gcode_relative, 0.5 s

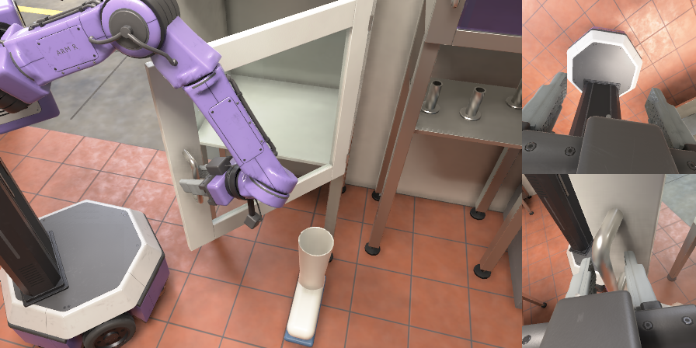R 319 -397 785, -43 79 -44, 88 48 0, 36. L 304 5 923, 1 0 -100, -4 -100 0, 94. Camera 141 -1016 1449, 33 61 -72, 87 -49 -2

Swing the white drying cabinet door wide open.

T1 G91 G1 X6.0 Y-14.0 Z9.6 A0.1 B0.5 C-1.0 S35.8
